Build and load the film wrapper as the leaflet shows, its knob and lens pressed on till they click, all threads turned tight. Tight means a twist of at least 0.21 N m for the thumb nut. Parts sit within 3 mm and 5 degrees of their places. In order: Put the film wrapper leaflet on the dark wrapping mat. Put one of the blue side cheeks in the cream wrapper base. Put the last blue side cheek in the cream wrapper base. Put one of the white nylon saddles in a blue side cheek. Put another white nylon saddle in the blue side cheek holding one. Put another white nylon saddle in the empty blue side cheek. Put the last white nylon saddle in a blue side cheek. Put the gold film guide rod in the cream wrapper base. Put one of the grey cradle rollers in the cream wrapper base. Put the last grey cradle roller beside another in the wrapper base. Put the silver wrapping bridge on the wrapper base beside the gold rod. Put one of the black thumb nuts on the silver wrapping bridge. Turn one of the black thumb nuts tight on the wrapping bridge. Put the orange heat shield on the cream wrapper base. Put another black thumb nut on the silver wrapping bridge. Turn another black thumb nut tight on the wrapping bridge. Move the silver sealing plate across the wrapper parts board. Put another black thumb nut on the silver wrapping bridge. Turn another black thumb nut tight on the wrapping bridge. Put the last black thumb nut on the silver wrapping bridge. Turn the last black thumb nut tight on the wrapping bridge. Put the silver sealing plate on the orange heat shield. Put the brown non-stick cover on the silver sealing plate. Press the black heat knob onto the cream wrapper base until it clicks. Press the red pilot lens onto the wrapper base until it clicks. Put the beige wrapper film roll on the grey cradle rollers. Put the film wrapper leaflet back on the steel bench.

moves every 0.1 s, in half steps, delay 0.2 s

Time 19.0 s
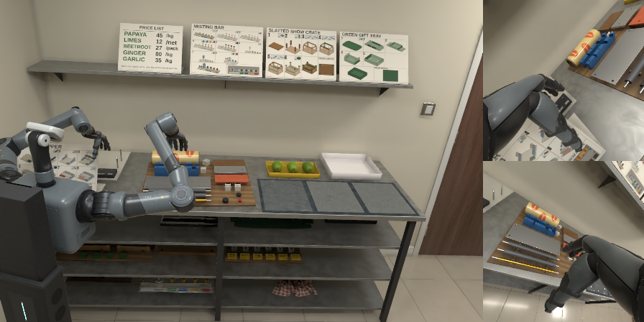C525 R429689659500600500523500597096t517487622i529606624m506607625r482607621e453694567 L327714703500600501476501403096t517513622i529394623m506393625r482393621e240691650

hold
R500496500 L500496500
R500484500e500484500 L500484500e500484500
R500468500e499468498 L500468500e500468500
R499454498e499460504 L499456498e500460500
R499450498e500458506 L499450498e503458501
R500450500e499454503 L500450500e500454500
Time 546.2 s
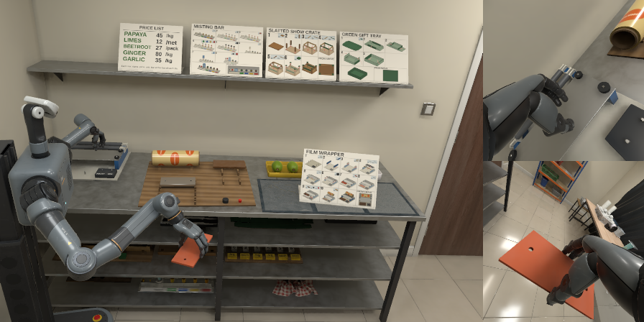C525 R464742556501600500596499472084t517496624i528597625m506597625r483597622e377723501 L298742779499600500473500404037t517480623i526426625m506426625r487460567e249730685

Ri505481501m495490500r493495500 L611492431500524500500
Ri505481501m495490500r494494501 L607492427500526500500
Ri505481501m495490500r494494501 L603492424499526498500e515498518
Ri505482502m495490500r494494501 L603490424499526498500
Ri505482502m495490500r494494501 L603490422497528499500
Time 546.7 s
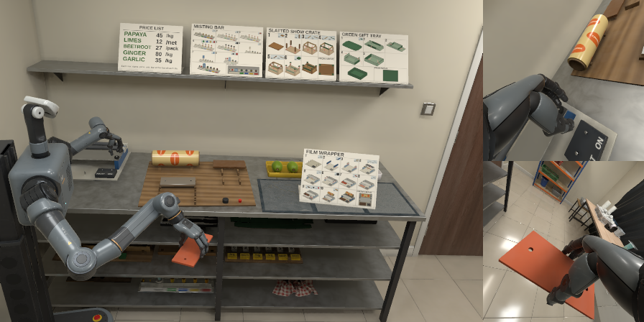C525 R464742556501600500596499472084t517496624i528597625m506597625r483597621e377723501 L329740760499600500452500412037t517480623i526426625m506426625r487460567e254732688

Ri505482502m495490500r494494501 L601490418497530499500
Rt501531501i505481502m495490500r494494501 L599490417499530498500
Ri505481501m495490500r494495501 L595490414500532500500
Ri505481501m495490500r494495501 L592488411500532500500
Ri505481501m495490500r494495501 L591488409497534499500
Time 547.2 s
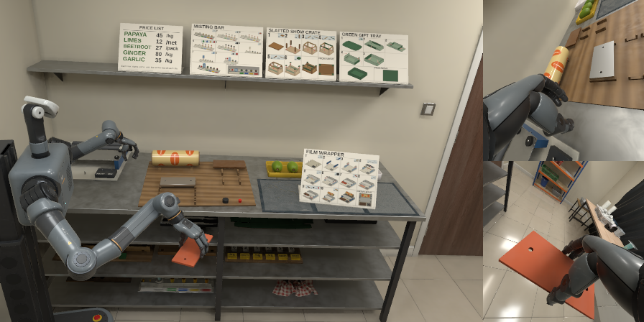C525 R464742556501600500596499472084t517496624i528597625m506597625r483597622e377723501 L356737738499600500430500428037t516480623i526426625m506426625r487460567e262731695

Ri505482502m495490500r493495501 L591488407497534499500
Ri505482502m495490500r493495501 L589488408499534498500e560478543
Ri505482502m495490500r493495500 L584488407499534498500
Ri505481501m495490500r493495500 L582488408497534499500
Ri505481501m495490500r493495500 L573490418497530499500
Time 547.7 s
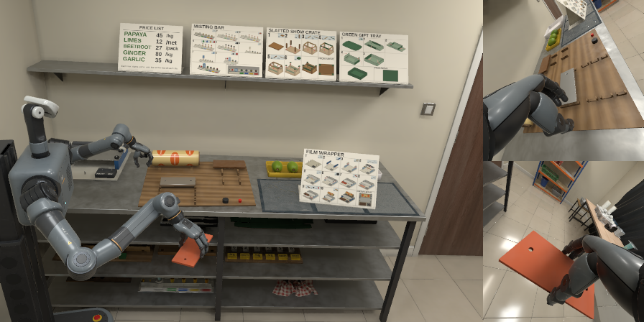C525 R464742556501600500596499472084t516496624i528597625m506597625r483597622e377723501 L380734712499600501411499454037t517480623i526426625m506426625r487460567e276727707

Ri505481501m495490500r494494501 L561490431499526496500
Ri505482502m495490500r494494501 L543492449499518496500
Ri505482502m495490500r494494501 L528494466499512498500
Ri505482502m495490500r494494501 L515496483497508499500
Ri505481501m495490500r494494501 L507498495
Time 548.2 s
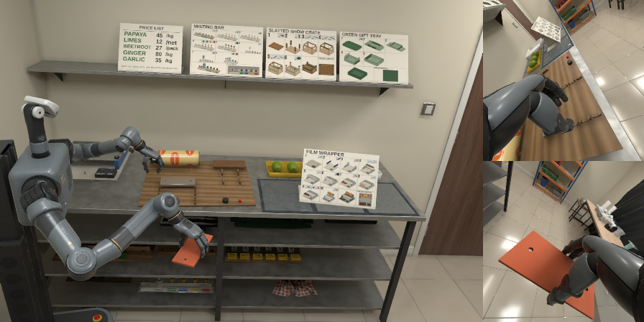C525 R464742556501600500596499472084t516496624i528597625m506597625r483597621e377723501 L396731693499600501403499475037t517480623i526426625m506426625r487460567e294722714

Ri505481501m495490500r494494501
Ri505481501m495490500r494494501
Ri505482502m495490500r494495501
Ri505482502m495490500r493495501 B500500492
Ri505482502m495490500r493495501 B500500477
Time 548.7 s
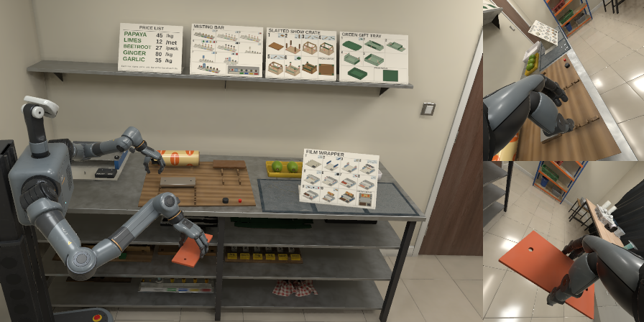C525 R464742556501600500596499472084t516496624i528596625m506597625r483597622e377723501 L398731692500600500402500478037t516480623i526426625m506426625r487460567e296721715

R499500496500502500500i505481502m495490500r493495501 L501500497 B500500458
Ri505481501m495490500r493495501 B500500448
R501500493i505481501m495490500r493495500 B500500448
Ri505481501m495490500r493495500 B500500460
Ri505482502m495490500r493495500 B500500480
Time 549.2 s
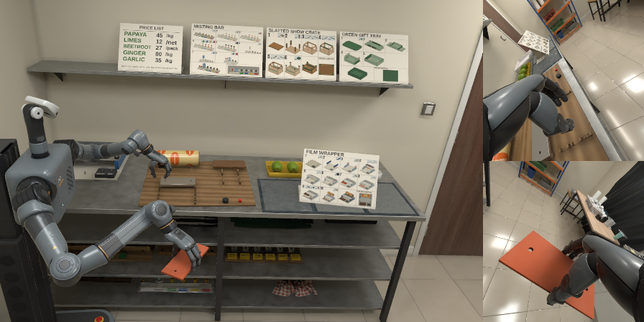C525 R458743535501600500592499460084t516496624i528597625m506597625r483597622e367723494 L410731678500600500400500490037t517480623i526426625m506426625r487460567e309722714

R498496508i505482502m495490500r494494501 B503500497
Ri505482502m495490500r494494501 L497500507 B512500504
Rt502531501i505481501m495490500r494494501 L500502504 B523500503
Ri505481501m495490500r494494501 B533500500
Ri505481501m495490500r494494501 B542500499
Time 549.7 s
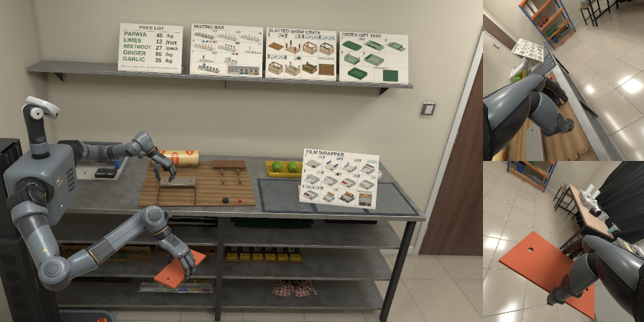C525 R457741527502600500589498455084t516496624i528597625m506597625r483597621e362723489 L416730673500600500400500495037t516480623i526426625m506426625r487460567e320722713

Ri505482502m495490500r494494501 B551500499
Ri505482502m495490500r493495501 B558500499
Ri505482502m495490500r493495501 B562500499
Ri505481501m495490500r493495501 B565500499
Ri505481501m495490500r493495501 B567500500
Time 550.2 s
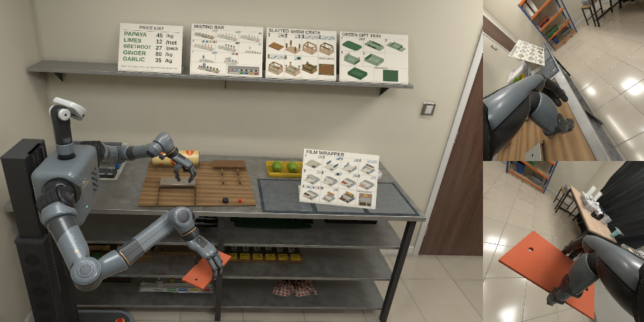C525 R484742528501600500589499455084t516496624i528597625m506597625r483597622e386723490 L443731674500600500400500495037t516480623i526426625m506426625r487460567e344722714

Ri505481501m495490500r493495501 B567500500
Ri505482502m495490500r493495500 B564500500
Ri505482502m495490500r493496500 B560500500
Ri505482502m495490500r493495500 B555500500
Ri505481501m495490500r493494501 B548500500
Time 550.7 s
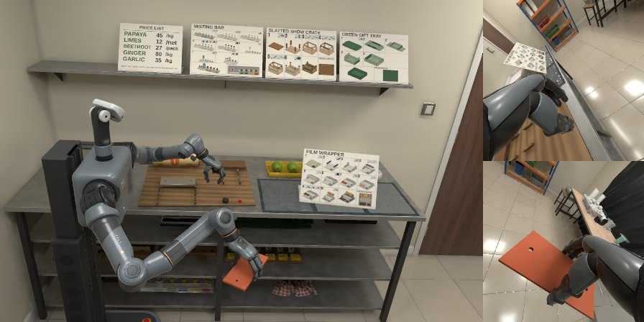C525 R520743530501600500589499455084t516496624i528597625m506597625r483597622e422723492 L479731676499600500400499496037t516480623i526426625m506426625r487460567e380722716

Ri505481501m495490500r494494501 B539500500
Ri505481501m495490500r494494501 B529500500
Ri505482502m495490500r493494501 B518500500
Ri505482502m495490500r493495501 B508500500
Ri505482502m495490500r493495501 B502500502
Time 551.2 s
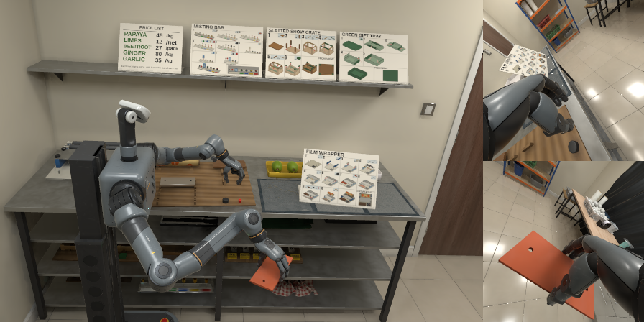C525 R542743531501600500589499455084t516496624i528596625m506597625r483597622e446723493 L502731677499600500400499496037t516480623i526426625m506426625r487460567e404722717

R496496500t503531501i505481501m495490500r493495501 B500500505
Ri505481501m495490500r493495501 B499500511
Ri505481501m495490500r493495501 B499500516
Ri505482502m495490500r493495500 B500500521
Ri505482502m495490500r493496500 B500500524
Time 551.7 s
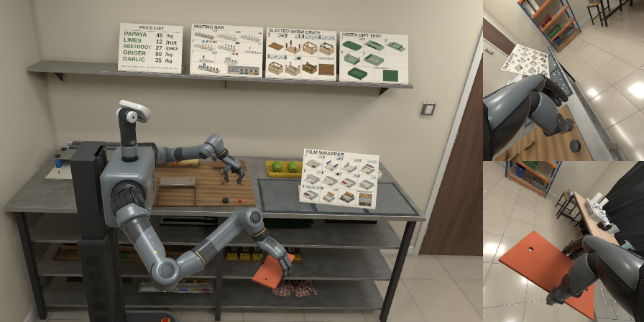C525 R544742534501600500590499457084t517496624i528597625m506597625r483597622e449723494 L500731679500600500400500494037t516480623i526426625m506426625r487460567e404722717

Ri505482502m495490500r493496500 B500500528
Rt501531501i505481502m495490500r494494501 B500500532
R501498502i505481501m495490500r494494501 L498500501 B500500536
Ri505481501m495490500r494494501 B500500540
Ri505481501m495490500r494495501 B500500543
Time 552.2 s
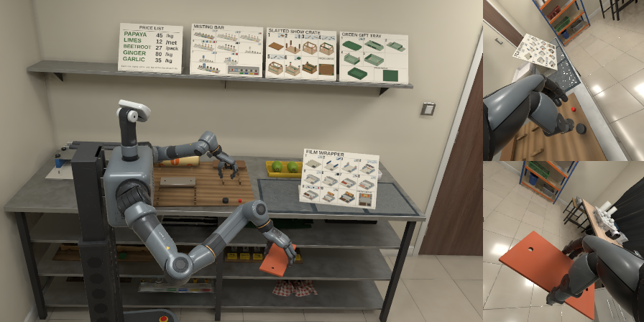C525 R549742551501600500594499466084t517496624i528597625m506597625r483597621e459723501 L491731691500600500401500483037t517480623i526426625m506426625r487460567e393722719

Ri505481502m495490500r494495501 B500500547
R498498501i505481502m495490500r494495501 L498498501 B500500551
Ri505481502m495490500r493495501 B500500555
R499500502500498500500i505481501m495490500r493495500 B500500558
Ri505481501m495490500r493496500 B500500561
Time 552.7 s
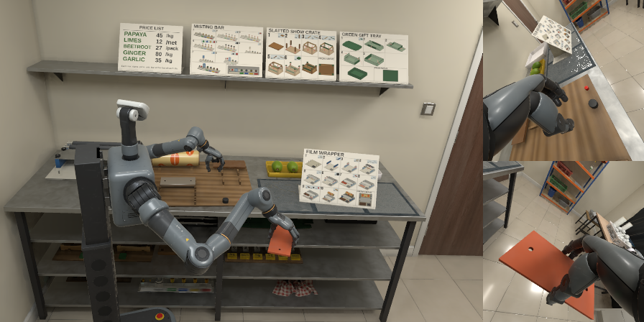C525 R555742581501600500599499483084t517496624i528597625m506597625r483597622e474723515 L473731708500600500406500466037t516480623i526426625m506426625r487460567e372722719

Rt500531501i505481501m495490500r493495500 L498500500 B500500565
Ri505481502m495490500r494494501 B500500567
Ri505482502m495490500r494494501 B500500571
Ri505482502m495490500r494494501 B500500573
Ri505481501m495490500r494494501 B500500576
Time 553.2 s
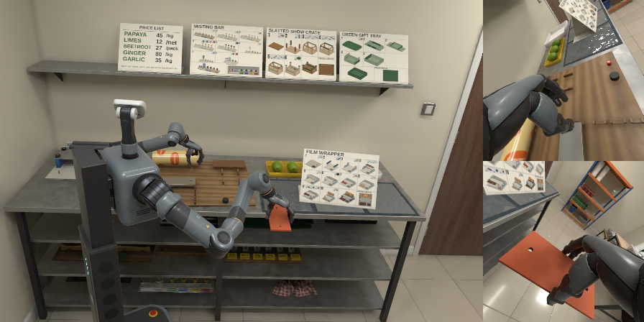C525 R553743623501600500600499508084t516496624i528597625m506597625r483597621e490723538 L443731726500600500417500445037t516480623i526426625m506426625r487460567e343722712

Ri505481501m495490500r494494501 L498500500500498500500 B500500578
Ri505481501m495490500r494494501 B500500580
Ri505482502m495490500r494494501 B500500581
Ri505482502m495490500r494495501 B500500583
Ri505482502m495490500r494495501 B500500585
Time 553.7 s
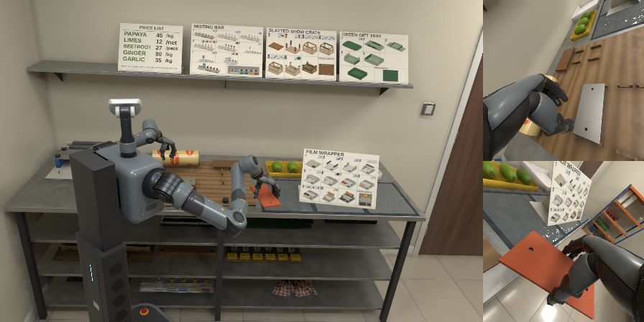C525 R539743670501600501593499536084t516496624i528596625m506597625r483597622e502723571 L403731738500600500437500423037t516480623i526426625m506426625r487460567e312722696

Rt502531501i505481501m495490500r493495501 B500500586
Ri505481501m495490500r493495501 B500500587
R498498499i505481501m495490500r493495501 B500500588
Ri505482502m495490500r493495500 B500500589
Ri505482502m495490500r493495500 B500500588
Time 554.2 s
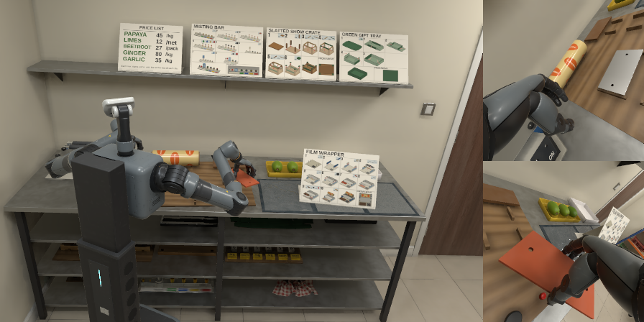C525 R507743716500600501577499564084t516496624i528596625m506597625r483597622e504723609 L357731737500600500464500407037t516480623i526426625m506426625r487460567e284722669

Ri505482502m495490500r493495500 B500500589
R500498500i505481501m495490500r494494501 B500500588
Ri505481501m495490500r494494501 B500500588
Ri505481501m495490500r494494501 B500500587
Ri505482502m495490500r494494501 B500500587
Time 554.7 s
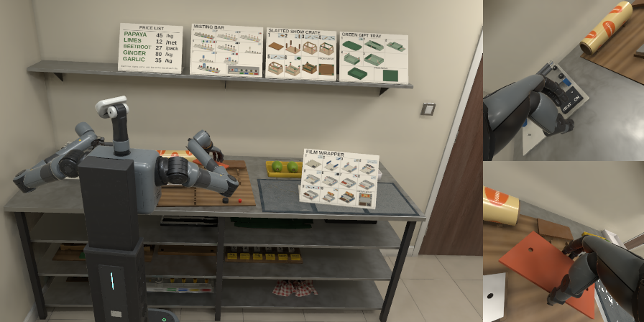C525 R462742750500600501552499585084t516496624i528596625m506597625r483597621e493723648 L313731721500600500497500400037t516480623i526426625m506426625r487460567e266722632

Ri505482502m495490500r494494501 B500500586
Ri505482502m495490500r494494501 B500500584
Ri505481501m495490500r493495501 B500500583
Ri505481501m495490500r493495501 B500500581
Ri505481501m495490500r493495501 B500500579
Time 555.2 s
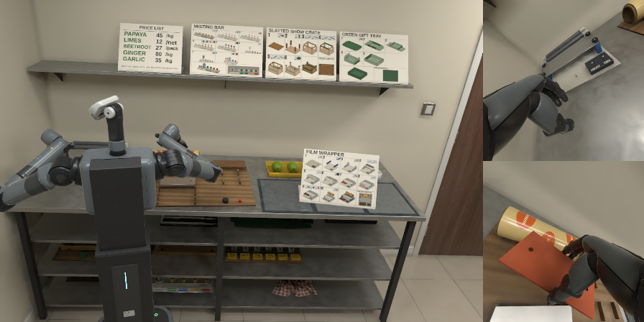C525 R409742766500600501522499597084t516496624i528597625m506597625r483597622e471723680 L277731692500600500528500404037t516480623i526426625m506426625r487460567e261722593

Ri505482502m495490500r493495501 B500500577
Ri505482502m495490500r493495501 B500500575
R502498498i505482502m495490500r493495500 B500500571
Ri505481501m495490500r493495500 B500500569
R502498500i505481501m495490500r493495500 B500500566
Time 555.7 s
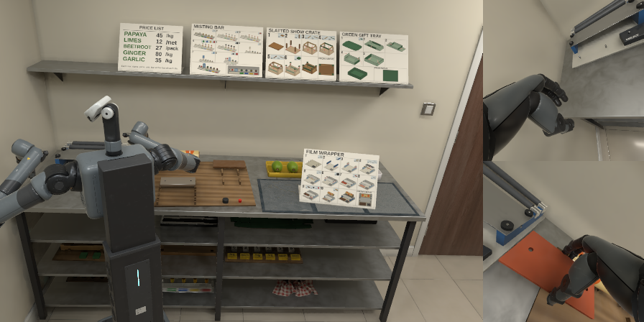C525 R359742767500600501493499600084t516496624i528597625m506597625r483597622e443723702 L254731657500600500555500416037t516480623i526426625m506426625r487460567e267722558

Ri505481501m495490500r494494501 B500500563
Ri505482502m495490500r494494501 B500500559
Ri505482502m495490500r494494501 B500500556
Rt503532501i505482502m495490500r494494501 B500500553
R502498500i505481501m495490500r494494501 L501498502 B500500550
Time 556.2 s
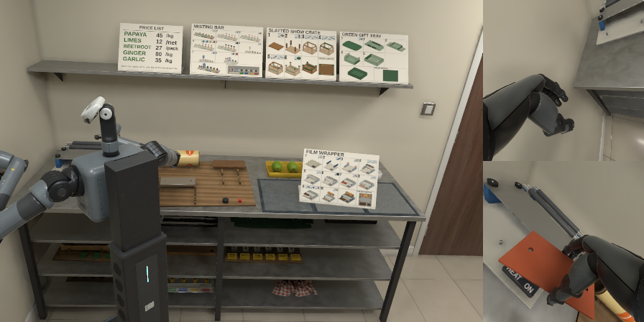C525 R319742756500600501470499595084t516496624i528597625m506597625r483597621e415723713 L243731625500600500573500432037t516480623i526426625m506426625r487460567e280722530

Ri505481501m495490500r494495501 B500500546
Ri505481501m495490500r493495501 L500500500 B500500541
Ri505482502m495490500r493495501 B500500537
R502500501i505482502m495490500r493495500 B500500533
Rt501532501i505482502m495490500r493496500 B500500529
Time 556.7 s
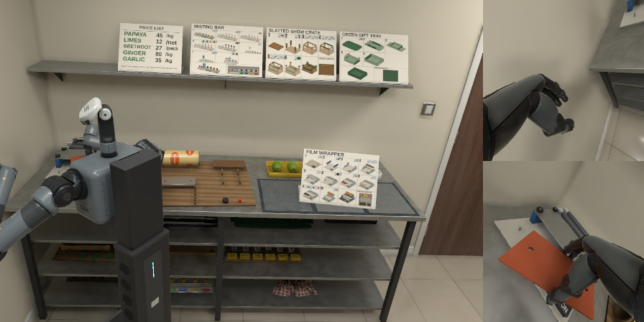C525 R292742742499600501453499588084t517496624i528596625m506597625r483597622e393723717 L240731600500600500584500446037t516480623i526426625m506426625r487460567e293722513

Ri505481501m495490500r493496500 B500500525
R502498501i505481501m495490500r494494501 B500500521
Ri505481501m495490500r494494501 L501500503 B500500517
R502498501500502500500i505482502m495490500r494494501 L501500503500502500500 B500500512
Ri505482502m495490500r494495501 B500500508
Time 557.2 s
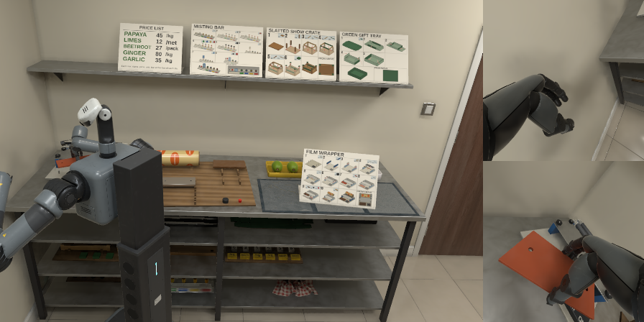C525 R279742733499600501445499583084t517496624i528596625m506597625r483597621e381723718 L241731586500600500589500454037t516480623i526426625m506426625r487460567e303722504

Ri505482502m495490500r494495501
Ri505481501m495490500r494495501
Ri505481501m495490500r494495501
Ri505481501m495490500r493495501
Ri505482502m495490500r493495500
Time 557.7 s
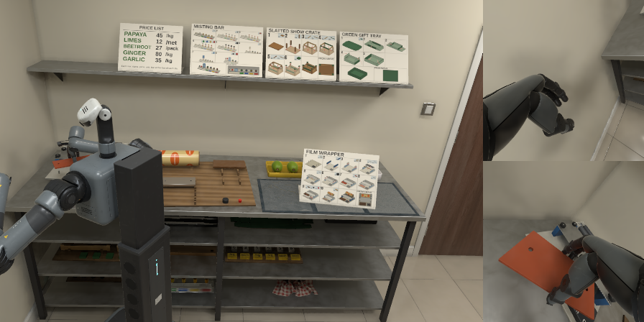C525 R276742731499600501444499583084t517496624i528596625m506597625r483597622e377723717 L241731583500600500589500455037t516480623i526426625m506426625r487460567e305722501

Ri505482502m495490500r493496500
Ri505482502m495490500r493495500
Ri505481501m495490500r494494501
Ri505481501m495490500r494494501
Ri505481501m495490500r494494501
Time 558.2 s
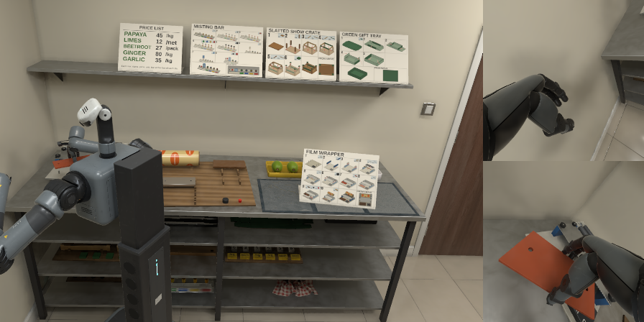C525 R276742731499600501444499583084t517496624i528597625m506597625r483597621e377723718 L241731584500600500589500455037t516480623i526426625m506426625r487460567e305722502

Ri505482502m495490500r494494501
Ri505482502m495490500r494495501 E489500
Ri505482502m495490500r494495501 E465500
Ri505481501m495490500r494495501 E434500
Ri505481501m495490500r494495501 E401500
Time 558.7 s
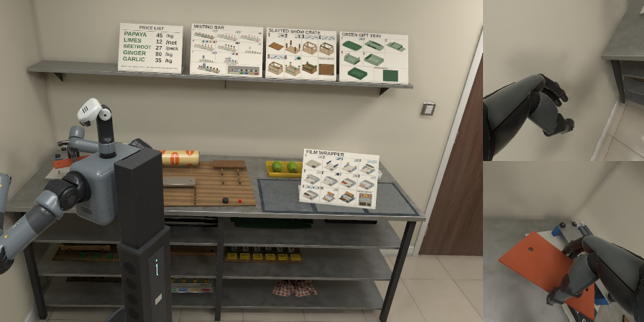C525 R276742731499600501444499583084t517496624i528597625m506597625r483597622e378723718 L241731584500600500589500455037t516480623i526426625m506426625r487460567e305722502

Ri505481501m495490500r493495501 E375500
Ri505482502m495490500r493495500 E356500
Ri505482502m495490500r493496500 E348500
Ri505482502m495490500r493496500 E351500
Ri505481501m495490500r494494501 E366500
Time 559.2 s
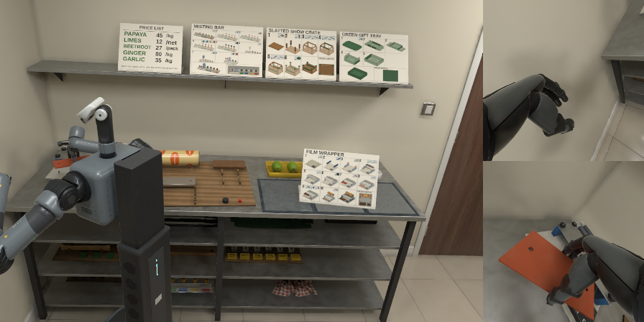C525 R276742731499600501444499583084t517496624i528597625m506597625r483597622e378723718 L241731584500600500589500455037t516480623i526426625m506426625r487460567e305722502

Rt501531501i505481501m495490500r494494501 E390500
Ri505481501m495490500r494494501 E421500
Ri505482502m495490500r494495501
Ri505482502m495490500r494495501
Ri505482502m495490500r494495501
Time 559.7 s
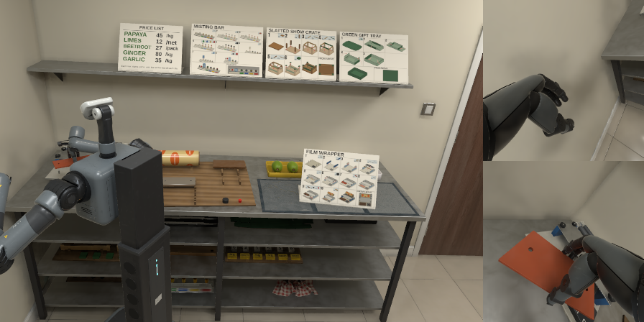C525 R276742731499600501444499583084t517496624i528596625m506597625r483597622e378723718 L241731584500600500589500455037t516480623i526426625m506426625r487460567e305722502

Ri505481501m495490500r494495501
Ri505481501m495490500r494495501
Ri505481501m495490500r493495501
Ri505482502m495490500r493495500
R499500504500502500500i505482502m495490500r493496500
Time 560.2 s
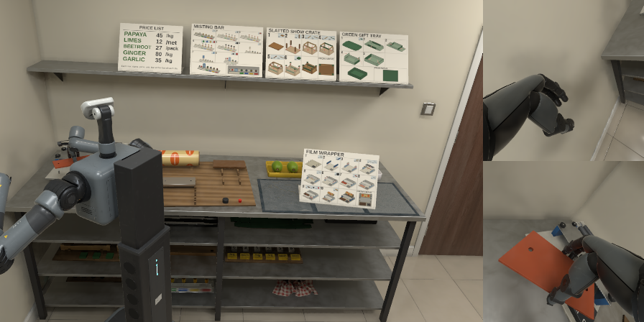C525 R276742731499600501444499583084t516496624i528596625m506597625r483597622e377723718 L241731584500600500589500455037t516480623i526426625m506426625r487460567e305722502

R490502515500510500500i505482502m495490500r493496500
R479504529500520500500i505481501m495490500r494494501
R467506546500532500500i505481501m495490500r494494501
R458510560500542500500i505481501m495490500r494494501
R450516574500550500500i505482502m495490500r494495501
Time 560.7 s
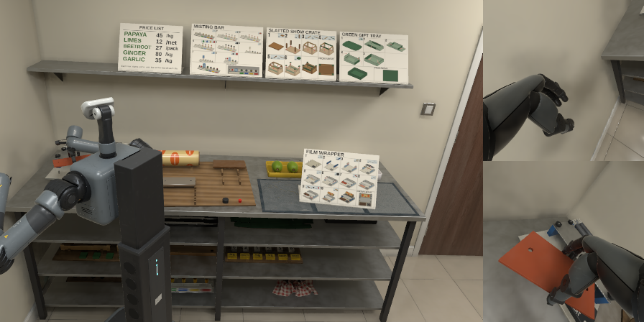C525 R273743736500600500453499588084t516496624i528596625m506597625r483597621e374723717 L241731584500600500589500455037t516480623i526426625m506426625r487460567e305722502

R448530576500550500500i505482502m495490500r494495501
R464552555501536501500i505482502m495490500r494495501
R481568530501520501500i505481501m495490500r493495501
R494570511501508501500i505481501m495490500r493495501
R500562503i505481501m495490500r493495500
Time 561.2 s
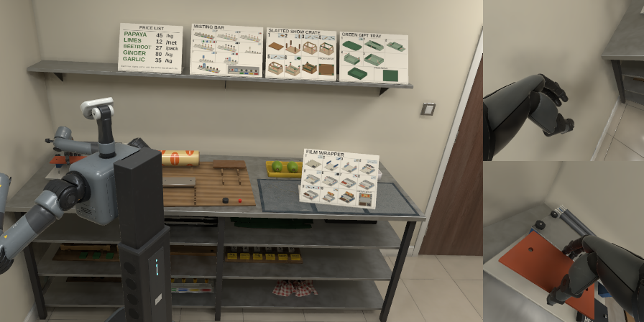C525 R262752753500600500490500600084t516496624i528597625m506597625r483597622e354719711 L241731584500600500589500455037t516480623i526426625m506426625r487460567e305722502

R503548500i505482502m495490500r493496500
R500530500i505482502m495490500r493495500
R499514499i505482502m495490500r494494501
Ri505481501m495490500r494494501
Ri505481501m495490500r494494501
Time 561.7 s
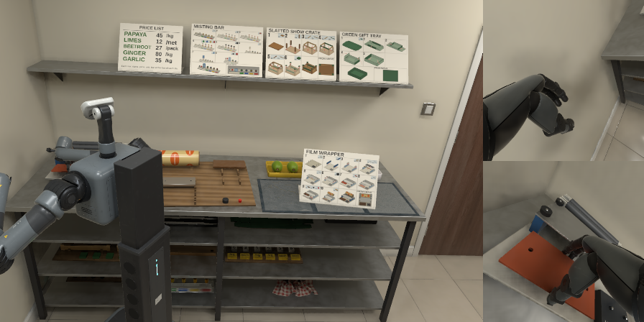C525 R261765754500600500492500600084t516496624i528597625m506597625r483597621e353723707 L241731584500600500589500455037t516480623i526426625m506426625r487460567e305722502

Ri505482501m495490500r494494501
Ri505482501m495490500r494495501
Ri505482502m495490500r494495501
Ri505482502m495490500r494495501
Ri505482502m495490500r493495501
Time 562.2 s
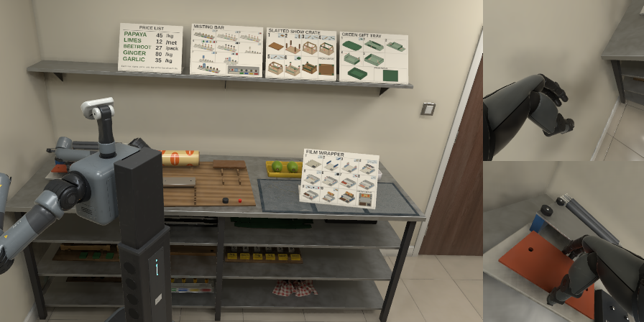C525 R261765754499600500492500600084t516496624i528596625m506597625r483597622e353723707 L241731584500600500589500455037t516480623i526426625m506426625r487460567e305722502

R501502501501502499500i505481501m495490500r493495501
R501508501503502500500i505481501m495490500r493495500e499498501
R499512501503500500500i505482501m495490500r493495500e501498501
R499508501503500500500i505482502m495490500r493495500
Ri505482502m495490500r494494501
